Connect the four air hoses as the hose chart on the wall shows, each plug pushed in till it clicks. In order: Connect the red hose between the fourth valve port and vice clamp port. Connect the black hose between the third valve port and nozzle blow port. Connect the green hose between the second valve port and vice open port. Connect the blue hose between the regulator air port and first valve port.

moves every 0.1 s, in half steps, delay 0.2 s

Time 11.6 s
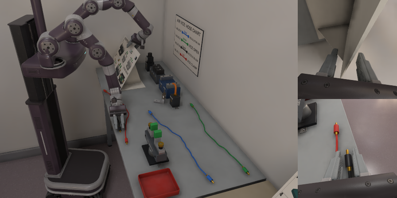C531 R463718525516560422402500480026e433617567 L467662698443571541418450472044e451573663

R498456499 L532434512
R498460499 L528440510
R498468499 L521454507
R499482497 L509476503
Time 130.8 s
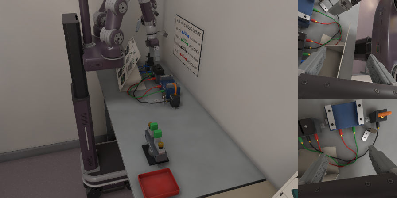C531 R512657634514599491531488406094e480540615 L491633682476571434417450477094e464541699

hold
hold
hold
hold
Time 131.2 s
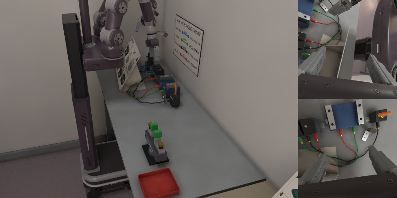C531 R512657634514599491531488406094e480540615 L491633682476571434417450477094e464541699

hold
hold
hold
hold
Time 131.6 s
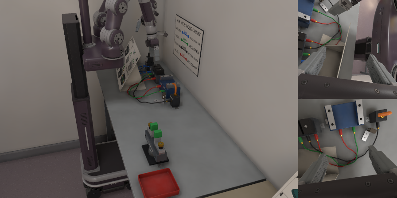C531 R512657634514599491531488406094e480540615 L491633682476571434417450477094e464541699

done
